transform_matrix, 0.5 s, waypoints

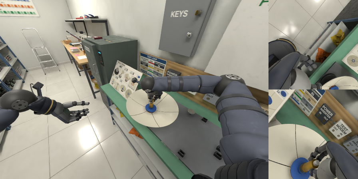R 525 -274 1034, 0 0 -100, 54 -84 0, 13, tips 8 33 123, 24 61 125, 1 60 125, -10 43 56, -22 42 51. L 506 121 1112, 24 -92 -31, -6 -33 94, 41, tips 15 -19 125, 23 -75 126, 7 -75 125, -10 -40 66, -21 -39 60. Base. Camera 134 -26 1470, 76 -24 -61, -30 -95 0
right matrix: 0.840 0.543 0.001 0.525 0.543 -0.840 0.000 -0.274 0.001 0.000 -1.000 1.034; gripper: 0.013; thumb: 0.008 0.033 0.123; index: 0.024 0.061 0.125; middle: 0.001 0.060 0.125; ring: -0.010 0.043 0.056; little: -0.022 0.042 0.051
left matrix: 0.968 -0.064 0.245 0.506 0.211 -0.332 -0.919 0.121 0.140 0.941 -0.308 1.112; gripper: 0.041; thumb: 0.015 -0.019 0.125; index: 0.023 -0.075 0.126; middle: 0.007 -0.075 0.125; ring: -0.010 -0.040 0.066; little: -0.021 -0.039 0.060
base: 0.000 0.000 0.000

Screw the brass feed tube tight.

right matrix: 0.922 0.387 0.002 0.524 0.387 -0.922 0.002 -0.275 0.003 -0.001 -1.000 1.034; gripper: 0.000; thumb: 0.029 0.068 0.106; index: 0.020 0.040 0.116; middle: 0.005 0.043 0.116; ring: -0.011 0.042 0.056; little: -0.021 0.042 0.051
left matrix: 0.968 -0.063 0.244 0.506 0.210 -0.334 -0.919 0.120 0.139 0.941 -0.310 1.112; thumb: 0.015 -0.018 0.125; ring: -0.010 -0.041 0.066; little: -0.021 -0.039 0.059
